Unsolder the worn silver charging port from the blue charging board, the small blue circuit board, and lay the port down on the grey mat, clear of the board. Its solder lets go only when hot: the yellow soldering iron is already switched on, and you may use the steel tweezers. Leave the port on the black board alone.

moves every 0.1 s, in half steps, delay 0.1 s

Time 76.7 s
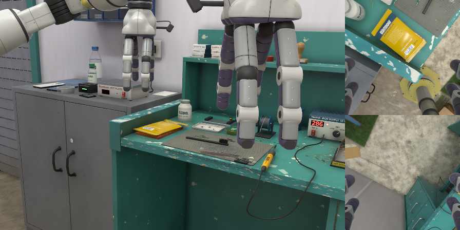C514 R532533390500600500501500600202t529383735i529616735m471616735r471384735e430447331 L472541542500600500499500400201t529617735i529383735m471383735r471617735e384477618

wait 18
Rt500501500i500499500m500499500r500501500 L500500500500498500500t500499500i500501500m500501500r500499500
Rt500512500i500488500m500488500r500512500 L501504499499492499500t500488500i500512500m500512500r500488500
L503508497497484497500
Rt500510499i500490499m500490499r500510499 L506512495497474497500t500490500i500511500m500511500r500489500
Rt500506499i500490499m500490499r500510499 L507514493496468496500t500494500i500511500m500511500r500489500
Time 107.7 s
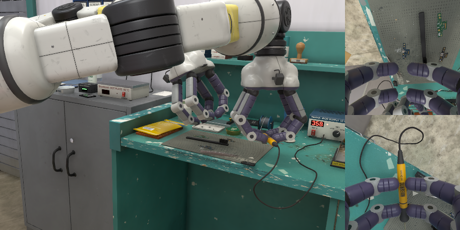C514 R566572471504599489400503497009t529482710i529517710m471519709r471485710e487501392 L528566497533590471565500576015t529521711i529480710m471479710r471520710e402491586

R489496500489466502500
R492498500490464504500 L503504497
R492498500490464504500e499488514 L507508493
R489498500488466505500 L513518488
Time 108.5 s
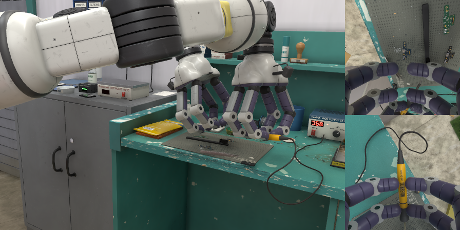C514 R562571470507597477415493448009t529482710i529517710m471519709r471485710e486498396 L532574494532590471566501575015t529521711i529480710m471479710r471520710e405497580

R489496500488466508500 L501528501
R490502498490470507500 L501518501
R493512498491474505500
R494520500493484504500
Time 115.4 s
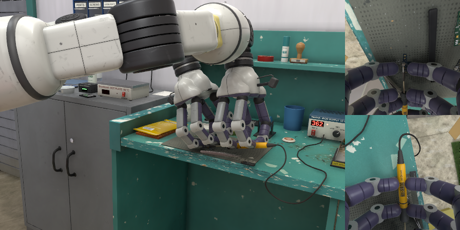C514 R554581477509595470433483428009t529482710i529517710m471519709r471485710e487502401 L532584494533590472565500576015t529521711i529480710m471479710r471520710e405501581

hold
hold
L500504500t500502502
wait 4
Lt500496500i500505500m500505500r500495500
Lt500495500
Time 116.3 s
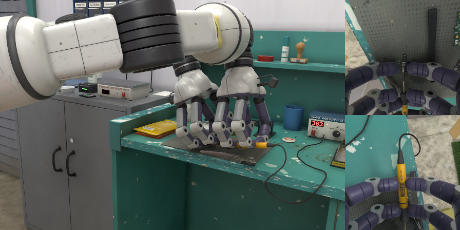C514 R554581477509595470433483428009t529482710i529517710m471519709r471485710e487502401 L532584494533590472565500576015t529520711i529480710m471479710r471520710e405501581

Li500505500m500505500r500495500
Lt500496500i500505500m500505500r500495500
Lt500497500i500505500m500505500r500495500
Lt500502500i500505500m500505500r500495500
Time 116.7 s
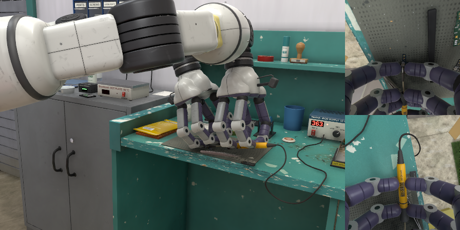C514 R554581477509595470433483428009t529482710i529517710m471519709r471485710e487502401 L532584494533590472565500576002t529515710i529487711m471486711r471514711e405502581

Lt500501500i500501500m500501500r500499500
Lt500498499i500503498m500502498r500498498
Li500503497m500503497r500497497
Lt500497499
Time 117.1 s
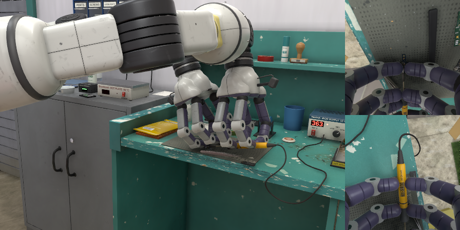C514 R554581477509595470433483428009t529482710i529517710m471519709r471485710e487502401 L532584494533590471565500576001t529515710i529488711m471488710r471511710e405502581

R501500499 Li500505497
R503496497 Lm500503499r500497499
R507492493 L500498500
R515490489 L500494500
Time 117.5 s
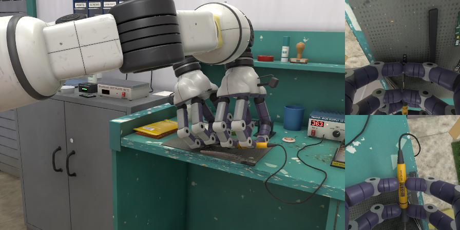C514 R554580477509595470433483428009t529482710i529517710m471519709r471485710e487502401 L532584494533590471565500576000t529513709i529489710m471489709r471511709e405502581

R521490484 L500490500i500503499
R523490481 L500488500t500499500i500501500m500502500r500498500
R525490477 L500486500
R527488476 L500484500i500502499
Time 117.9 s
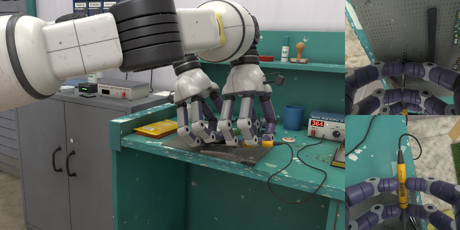C514 R559578473508595470433483428009t529482710i529517710m471519709r471485710e487501400 L532582494533590471565500576000t529513710i529489710m471488710r471511710e405501582

R524490478 L500484500
R521490484 L501486501
R513494491
L500498500
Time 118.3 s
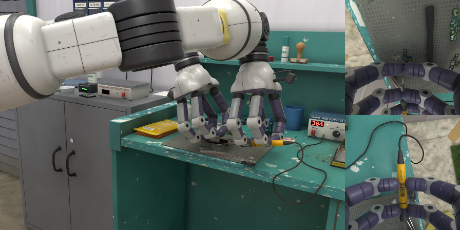C514 R563576469508595470433483428009t529482710i529517710m471519709r471485710e487501399 L532579494533590471565500576000t529513710i529489710m471488710r471511710e405499581

hold
hold
hold
R501486501 L493494504
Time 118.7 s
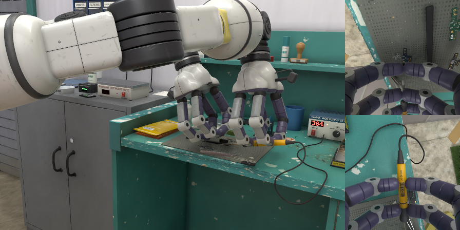C514 R564576469509595470433483428009t529482710i529517710m471519709r471485710e487501399 L532579494533590471565500576000t529513710i529489710m471488710r471511710e405499581

R503474500500502500500e495482507 L481492506
R504470502503512497500 L460490515e481464544
R506478503507522496500 L442496523e475458561
R506494503510530493500 L435498527e470462571
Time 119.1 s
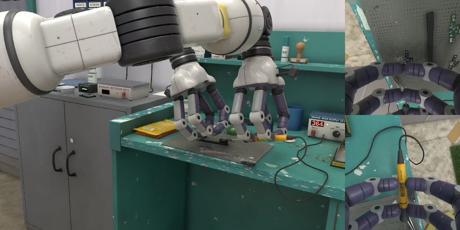C514 R564571469508595471429485432009t529482710i529517710m471519709r471485710e486498400 L527578496534590472565499576000t529513710i529489710m471488710r471511710e401493589

R507502502512534492500 L438504527e476478563
R507504502512534492500 L457512518t500498499i500503499m500503498r500497498
R506504500512536495500 L476524509
R506504500512536495500 L491530502i500504498m500504498r500496498
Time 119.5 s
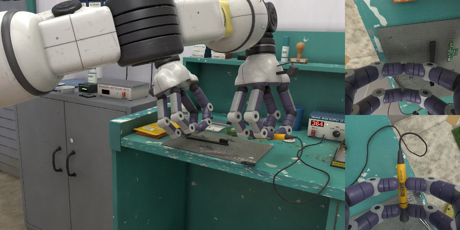C514 R565571470507597477413494450009t529482710i529517710m471519709r471485710e486499398 L516579500535589472565499576000t529513710i529490710m471489710r471511710e397489600

R507504499512536495500 L497526500i500503498
R507502502512536495500 L500518500t500499500i500502499m500502499r500498499
R507504502511536498500 L500512500
R504506502511534498500 Lt500499500i500499500m500499500r500501500
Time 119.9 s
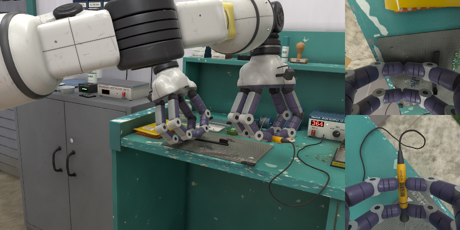C514 R567572471505598483403501476009t529482710i529517710m471519709r471485710e487500395 L515584500533590471565500576000t529513710i529490710m471489710r471511710e398492600

R506506500511536498500 Lt500506500i500492500m500493500r500508500
R506504500511538498500 Lt500511501i500490500m500491500r500510500
R508504500511536498500 Lt500512501
R507504502510536499500 Lt500508501
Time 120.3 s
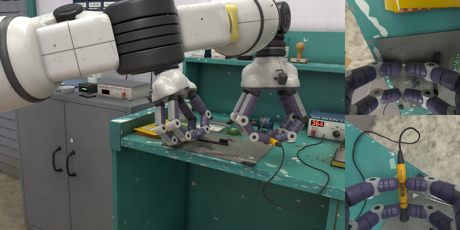C514 R568573471503599490400503503009t529482710i529517710m471519709r471485710e487502393 L515584500533590471565500576013t529521710i529482710m471481710r471519710e398492599

R507504502511536500500 Lt500505501
R506504503511536500500
R506506500510534502500 L500500500t500501501
R504514499507530502500 L500490500t500498500i500501500m500501500r500499500
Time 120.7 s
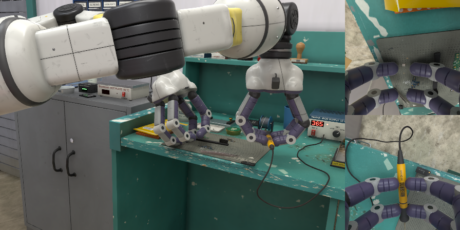C514 R569574472501600497405502530009t529482710i529517710m471519709r471485710e487504390 L515584500533590471565500576021t529526710i529480710m471479710r471521710e398492599

R503526500507522502500 L501476501t500495499i500504498m500504498r500496498
R503540500504512499500 L499454501t500495498
R501546501 L494440505t500496499r500497499
R499544501500500500500e500514492 L477442519t500499501i500497502m500497502r500503502
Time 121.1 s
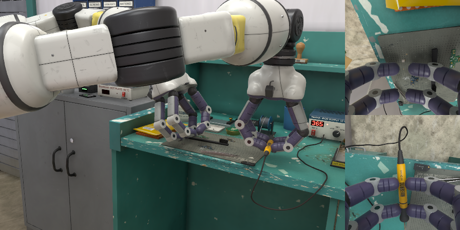C514 R570581472500600500410500543009t529482710i529517710m471519709r471485710e488508388 L515578501533590471565500576012t529521709i529483709m471483709r471518709e396488600

R500538500e500510494 L460454536t500506502i500490502m500490502r500510502
R500528500i500483490r500515492 L443462553t500517503i500479506m500479506r500521506
R500520500 L429470562t500517505i500481507m500481507r500519507
L422472569t500510504
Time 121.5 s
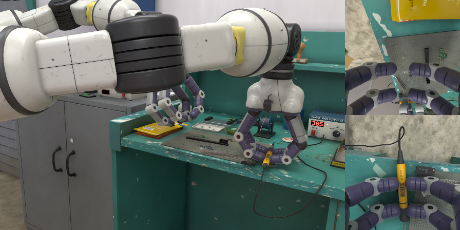C514 R570588472500600500410500543009t529482710i529517710m471519709r471485710e488510388 L506568509535589472565499576038t529532712i529468713m471468713r471532713e388479613

L422472569
L429474562
L437478555
L453486540
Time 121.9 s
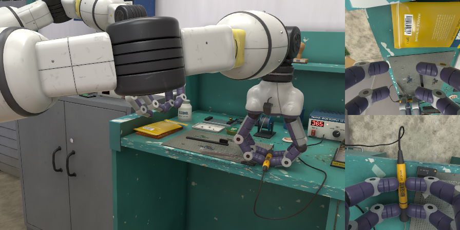C514 R570589472500600500410500543009t529482710i529517710m471519709r471485710e488510387 L491562522536589471565499576051t529538715i529461717m471460717r471540717e375474628

Rt500507496i500487493m500489495r500511494 L471492527t500501500
Rt500502499i500495498m500496499r500504498 L488498511t500502502
Rt500499500i500501500m500501500r500499500
Rt500497500i500503500m500503500r500497500 L500500500
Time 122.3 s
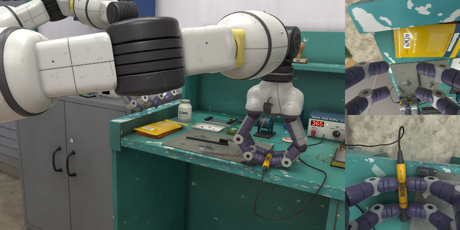C514 R570588472500600500410500543010t529481711i529517710m471520709r471484711e488510387 L485560526534589471565500576053t529539717i529461717m471460717r471540717e372473632

Rt500495500i500505500m500505500r500496500
Rt500490500i500511500m500511501r500487500
Rt500492500i500509500m500511501r500489500
Rt500496500m500508501r500493500
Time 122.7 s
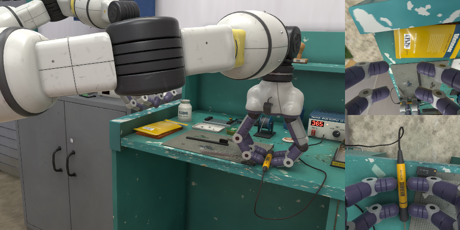C514 R570588472500600500410500543027t529473711i529525710m471527709r471475711e488510388 L485560526533590471565500576053t529540717i529461717m471460717r471540717e372473632

R500502500m500505501
Ri500502501
Rm500503502
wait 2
R500488500i500502501
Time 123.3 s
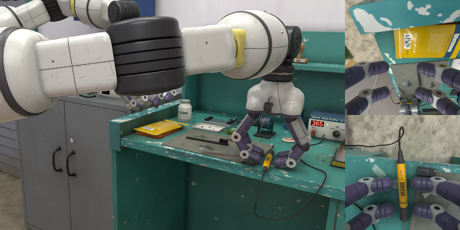C514 R570588472500600500410500543032t529471711i529528710m471532710r471471711e488510388 L485560526533590471565500576053t529540717i529461717m471460717r471540717e372473632

R500472500
R500448500i500500501m500499501
R499432501i500499500m500495500
R493428504499498499500m500495499
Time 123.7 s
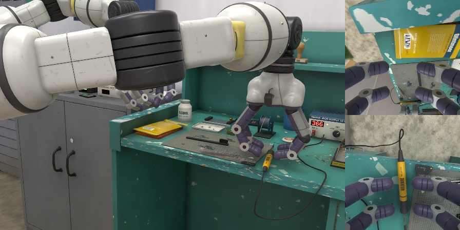C514 R570579472500600500410500543033t529471711i529529711m471532711r471471711e487506388 L485560526533590471565500576053t529540717i529461717m471460717r471540717e372473632

R485434511499492499500
R478458515494480497500
R475480517492470494500m500499500
R468494521488464492500
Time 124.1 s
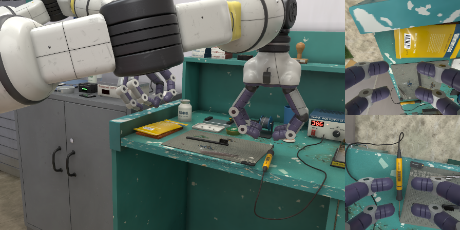C514 R566569475504600498405504531033t529471711i529529711m471529711r471471711e486501388 L485560526533590471565500576053t529540717i529461717m471460717r471540717e372473632

R465496524488464492500 L500500500
R464496525489462494500
R464496525489464497500
R462496524489464497500
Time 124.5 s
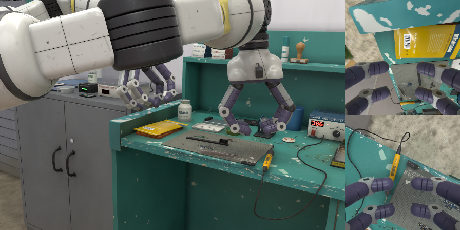C514 R559568479511599491401511504032t529471711i529529711m471529711r471471711e486498389 L485560526533590471565500576053t529540717i529461717m471460717r471540717e372474632

R462496527489464497500e497482511
R462496524486464497500 Le497492497
R462496524485464498500
R464496522485466498500
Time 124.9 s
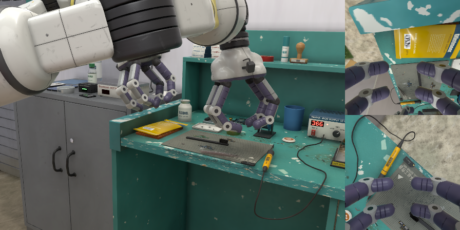C514 R551567484518597485404514476032t529471711i529529711m471529711r471471711e485495391 L485560526533590471565500576053t529540717i529461717m471460717r471540717e372473631

R464498522486466499500
R464496525486466499500
R464494525483466499500
R464494525483466499500
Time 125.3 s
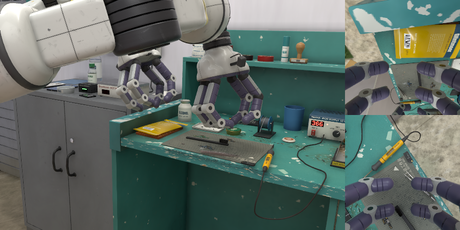C514 R544566489524595480414512451032t529471711i529529711m471529711r471471711e484492395 L485560526533590471565500576053t529540717i529461717m471460717r471540717e372473631

R464496525482466501500
R464498525482466501500
R465500524482468501500
R471514519484474501500
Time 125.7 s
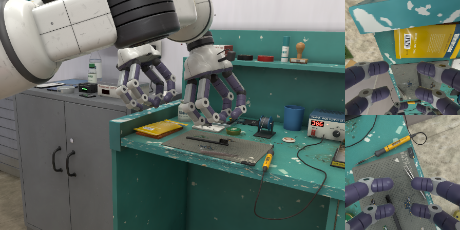C514 R537566494531592475429504430032t529471711i529529711m471529711r471471711e484490400 L485560526533590471565500576053t529540717i529461717m471460717r471540717e372473631

R480528513489482502500
R490536507
R497532503
R500520500
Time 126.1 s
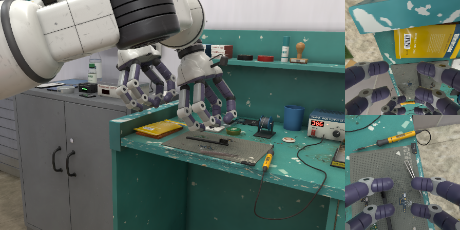C514 R534572495532590472435500424032t529471711i529529711m471529711r471471711e484492403 L485560526533590471565500576053t529540717i529461717m471460717r471540717e372473631

hold
hold
hold
R500510500
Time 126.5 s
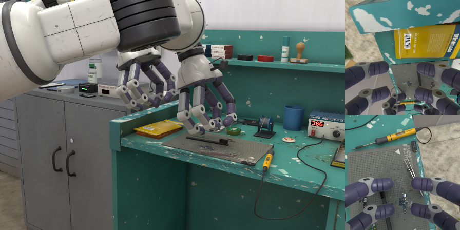C514 R534573495532591472435500424032t529471711i529529711m471529711r471471711e485492403 L485560526533590471565500576053t529540717i529461717m471460717r471540717e372472631

R500522500
R500536500e503510500
R501540499
R500534500
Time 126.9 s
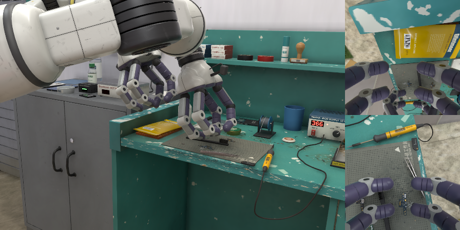C514 R534579495532591472435500424032t529471711i529529711m471529711r471471711e485494403 L485560526533590471565500576053t529540717i529461717m471460717r471540717e372473631

R500524500
R501514501
R500512500
R500512500
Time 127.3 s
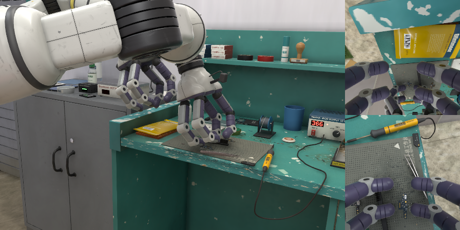C514 R534583496532591472435500424032t529471711i529529711m471529711r471471711e486496403 L485560526533590471565500576053t529540717i529461717m471460717r471540717e372472631

R500512500
hold
R500504500
hold
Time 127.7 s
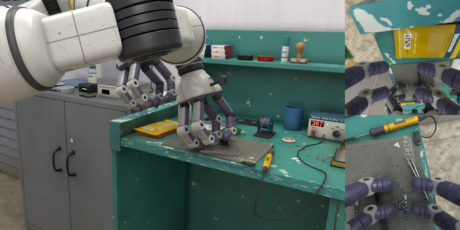C514 R534584495532591473435500424032t529471711i529529711m471529710r471471710e486497403 L485560526533590471565500576053t529540717i529461717m471460717r471540717e372473631

hold
Rt500505500i500495500m500495500r500505500
hold
Rt500504500i500495500m500495500r500505500
Rt500503500i500495500m500495500r500505500
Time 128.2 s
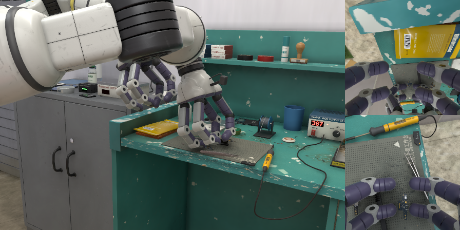C514 R534584496532591473435500424023t529476711i529524711m471525710r471476710e486497403 L485560526533590471565500576053t529540717i529461717m471460717r471540717e372473631

Rt500503500i500495500m500495500r500505500
Rt500503500i500495500m500495501r500505501
Rt500504500i500495500m500496501r500504501
Rt500504500i500495500m500495500r500505500
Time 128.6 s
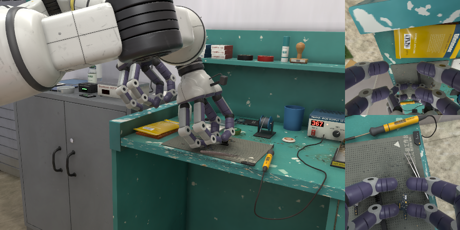C514 R534584496532591473435500424013t529480711i529518711m471520711r471481711e486497403 L485560526533590471565500576053t529540717i529461717m471460717r471540717e372473631

Rt500504500i500495500m500499500r500501500
Rt500504500i500495500
Rt500504500i500495500
Rt500504500i500495500
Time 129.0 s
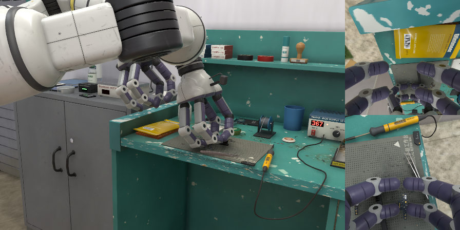C514 R534584496532591473435500424001t529485711i529512711m471520711r471481711e486497403 L485560526533590471565500576053t529540717i529461717m471460717r471540717e372473631

Rt500504500
Rt500504500
Rt500500499i500498499m500498499r500502499
Rt500500498i500496497m500497498r500503498
hold
Ri500497498
